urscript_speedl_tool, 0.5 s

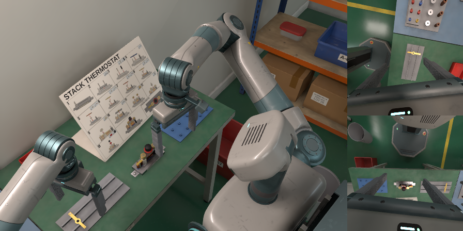R 0 785 612, 0 100 0, -72 0 -69, 128. L -271 855 438, 0 100 0, -94 0 35, 128. Base. Camera 1026, -1 74 67, 100 1 0

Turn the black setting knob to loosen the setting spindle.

speedl(in_tool([-0.041, 0.003, 0.038, 0.00, 0.00, 1.07]), a=5) # right
rq_move(31) # right
speedl(in_tool([0.000, 0.000, 0.000, 0.00, 0.00, 0.00]), a=5) # left
rq_move(0) # left
set_base([0.000, 0.000, 0.000])
